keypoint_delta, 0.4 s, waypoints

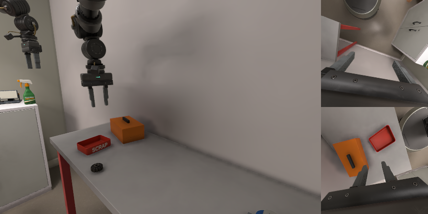R -249 125 618, 2 100 2, -83 3 -55, 40. L -685 -26 853, 0 100 0, -82 0 57, 110. Base. Camera 289, 0 22 98, 100 -1 0

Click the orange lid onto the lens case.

done
